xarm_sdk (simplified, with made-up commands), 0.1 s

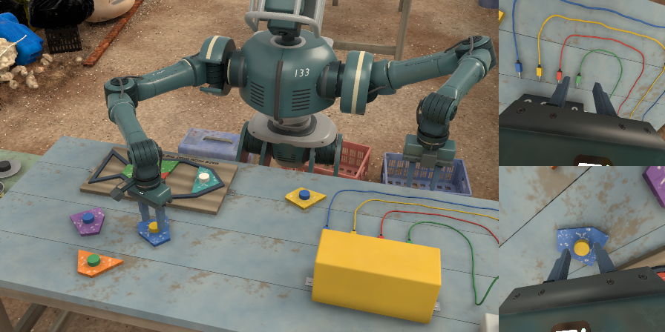R 548 -231 41, 1 0 -100, -34 -94 0, 44. L 379 410 166, 0 0 -100, 0 100 0, 44. Base. Camera 1480 287 980, -77 -22 -59, -27 96 -1
right.set_servo_cartesian([548.3, -230.6, 41.4, -179.8, -0.2, -20.1])
right.set_gripper_position(342)
left.set_servo_cartesian([378.5, 410.3, 165.8, -179.8, 0.0, 179.9])
left.set_gripper_position(337)
base.move(0.0, 0.0, 0.0)

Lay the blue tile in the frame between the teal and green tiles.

right.set_servo_cartesian([548.3, -232.1, 31.1, -179.8, -0.2, -20.1])
left.set_servo_cartesian([378.5, 410.1, 165.5, -179.8, 0.0, 179.9])
